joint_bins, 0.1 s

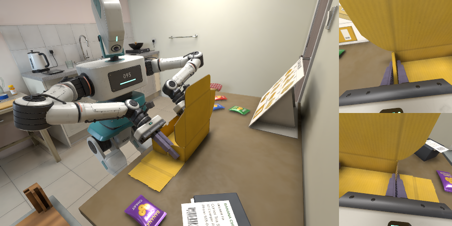R joints 99 41 -114 127 -153 73 100, 542 -130 27, 81 7 -58, 9 -100 0, 2. L joints 98 30 -108 120 -139 81 105, 541 99 23, 74 4 -67, 8 -100 3, 14. Torso joints 217. Camera 849 -502 451, -58 67 -45, 78 63 -7

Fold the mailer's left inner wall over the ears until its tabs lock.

128 128 128 128 128 128 128 0 129 129 129 129 131 127 127 27 128
